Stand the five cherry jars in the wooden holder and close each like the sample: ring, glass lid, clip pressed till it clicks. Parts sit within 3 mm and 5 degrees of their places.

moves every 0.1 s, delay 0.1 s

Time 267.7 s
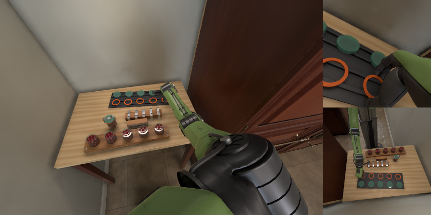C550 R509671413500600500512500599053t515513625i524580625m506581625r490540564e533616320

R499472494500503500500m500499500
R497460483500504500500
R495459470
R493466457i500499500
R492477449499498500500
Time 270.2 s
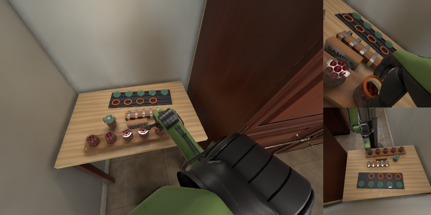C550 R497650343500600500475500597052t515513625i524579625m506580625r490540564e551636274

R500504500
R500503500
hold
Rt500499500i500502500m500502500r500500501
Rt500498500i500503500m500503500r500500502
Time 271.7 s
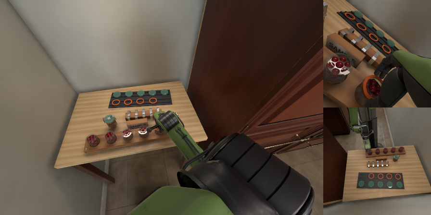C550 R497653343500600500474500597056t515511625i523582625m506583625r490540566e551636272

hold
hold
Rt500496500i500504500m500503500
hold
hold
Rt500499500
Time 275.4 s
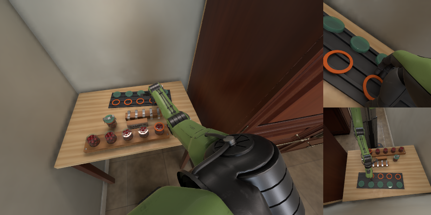C550 R485670411500600500487500599063t515507625i523586625m506586625r490540566e520613320

Rt500505500i500495500m500495500
hold
Ri500495500
Rt500501500i500499500m500499500r500500499
hold
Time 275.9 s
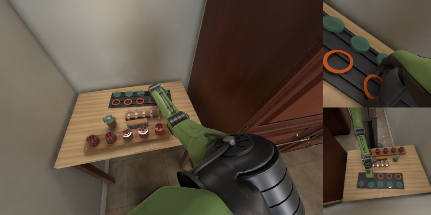C550 R485671411500600500487500599055t515511625i523581625m506581625r490540566e520613320

Rt500501500
Rr500500499
Ri500499500
Rm500499500
hold
Rt500501500
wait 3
R500487498
R499474495500501500500
R498464486t500501500
R496461476
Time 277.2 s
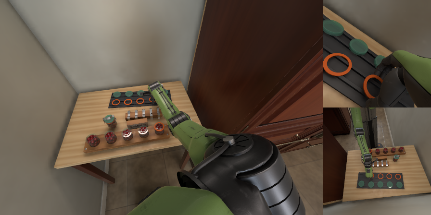C550 R485664409500600500488500599054t515512625i523581625m506581625r490540565e522616318

R495467464500498500500m500499500
R493476456499496500500
R492485451499494500500t500501500i500499500
R491488449499493500500
R491491448499491500500
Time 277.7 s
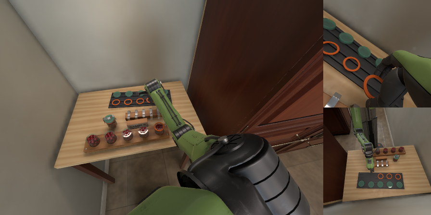C550 R482650389500600501482499598053t515512625i523581625m506580625r490540565e527626306

R491491448499490500500
R491491448499489500500
R491492448499488500500
R490492448499487500500t500501500
R490493448499486500500
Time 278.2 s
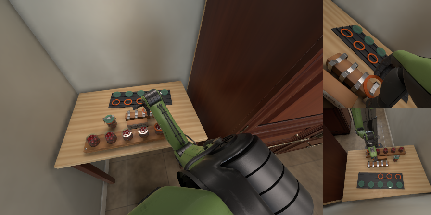C550 R478645363500600501464499593053t515512625i523580625m506580625r490540565e528634289

R491497448499485500500
R492503451499485500500
R493511464499489500500m500499500
R495515480499493500500
R498512492
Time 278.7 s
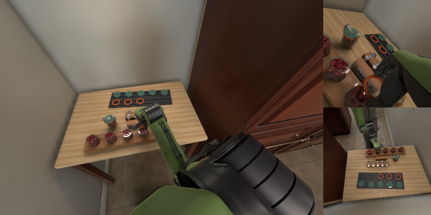C550 R474647341500600500444500583053t515512625i523580625m506580625r490540565e526638272

R499505498t500502500
Ri500499500
hold
hold
Rm500499500
R500501499501499500500
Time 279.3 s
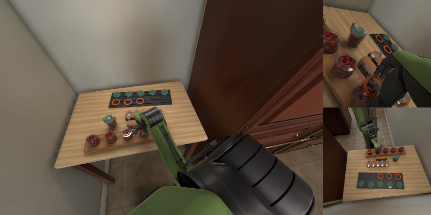C550 R474649339500600500443501582051t515513625i523580625m506580625r490540565e526638271

R500501497503497500500
R500502497504495499500i500499500
R500503498504495499500
R500504499503496499500
R500505499m500499500
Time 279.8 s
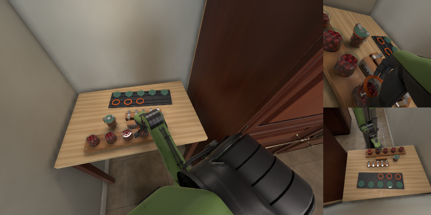C550 R474650339501600505438497578051t515513625i523579625m506579625r490540565e527638267

R500504500
R500503500
R500502500
Rt500499500i500501500m500502500
R500501500t500498500i500503500m500504500r500500501
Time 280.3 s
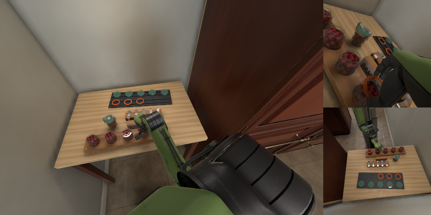C550 R474651339501600506437497578050t515513625i523579625m506579625r490540565e527639266

Rt500497500i500504500
Rt500498500
Rr500500501
hold
R500501500
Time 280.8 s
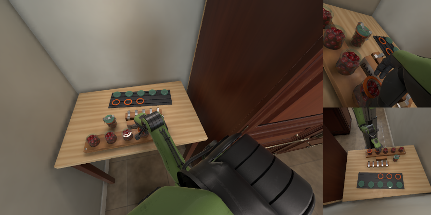C550 R474651339501600506437497578056t515511625i523583625m506582625r490540566e527639266

R500503500
R500504500
R500504500
R500503500
R500503500
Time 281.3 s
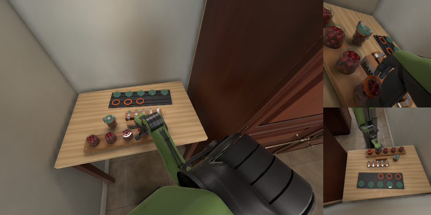C550 R474653339501600505437497578057t515511625i523583625m506582625r490540566e528639266

hold
hold
hold
Ri500501500m500502500
R500500499t500498500i500503500m500503500
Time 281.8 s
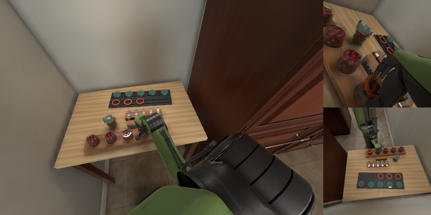C550 R474654339502600505437497578058t515510625i523583625m506583625r490540566e528639266

R501500498m500503500
R502500497
R502500497
R501500497
hold
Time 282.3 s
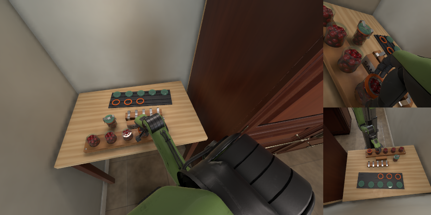C550 R475654337501600506437497578062t515508625i523586625m506586625r490540566e528639264

hold
R500500500
hold
R499499502
R498496503
R499491502
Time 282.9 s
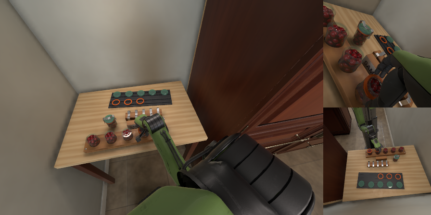C550 R474653338501600505437497578063t515508625i523586625m506586625r490540566e528639265

R500485501
R500484500
R500486500
R500492500
R500496500
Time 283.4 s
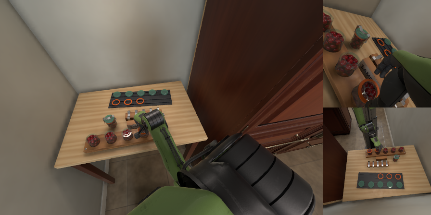C550 R474646338501600506437496578063t515508625i523586625m506586625r490540566e526638268

hold
hold
B500500501
B502500510
B504500527
R498501500 B507500546
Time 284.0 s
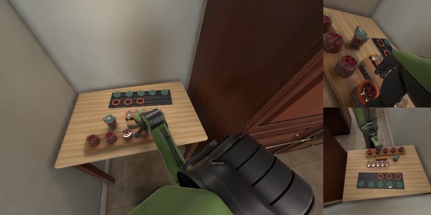C550 R474646338501600506437496578063t515508625i523586625m506586625r490540566e525638269

B509500559
B510501565
B510501563
B509500554
B506500539
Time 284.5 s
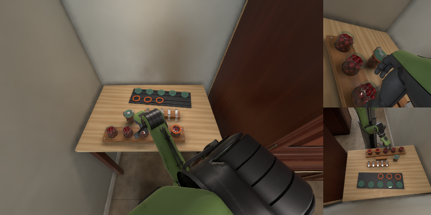C550 R474646338501600505437497578063t515508625i523586625m506586625r490540566e525638269

B503500521
R501499499
hold
R501499500
hold
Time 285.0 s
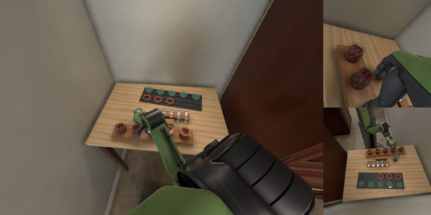C550 R474646338501600505437497578063t515508625i523586625m506586625r490540566e526638268

hold
hold
hold
R503490505500503500500
R507481512500506500500
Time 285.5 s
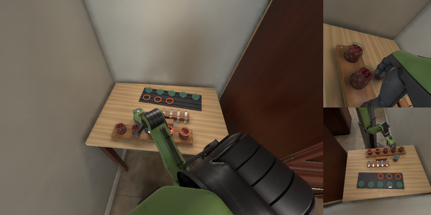C550 R475646338501600505437497578063t515508625i523586625m506586625r490540566e526638270

R513483524500511500500
R518492533500515500500
R522500538500518500500
R523505538499518500500
R523508538499518500500
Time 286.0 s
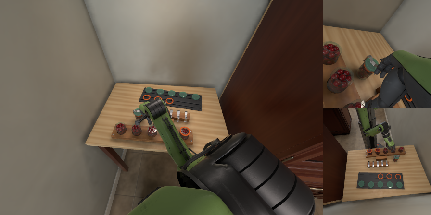C550 R483641352502600504458497591063t515508625i523586625m506586625r490540566e533635286

R523508539499518500500
R524509540500518501500
R525509542500518501500
R526510543500518501500
R526509544499518501500
